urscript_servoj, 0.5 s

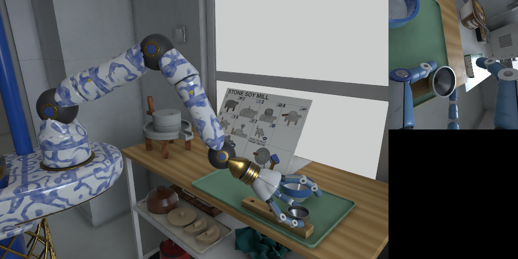R joints 31 59 -17 96 -9 -31 81, 566 -474 75, 61 -58 -54, -39 -81 43, 79, tips 0 -43 147, 48 28 147, -39 22 147. Torso joints 551. Base. Camera 20 -918 521, 45 84 -32, 87 -48 -4
servoj([0.5343, 1.0279, -0.2914, 1.6715, -0.1490, -0.5490, 1.4081])
rq_move(113)
set_thumb([0.000, -0.043, 0.147])
set_index([0.048, 0.028, 0.147])
set_middle([-0.039, 0.022, 0.147])
set_torso([0.551])
set_base([0.000, 0.000, 0.0000])

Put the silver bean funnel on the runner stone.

rq_move(150)
set_thumb([0.000, -0.040, 0.147])
set_middle([-0.023, 0.013, 0.145])
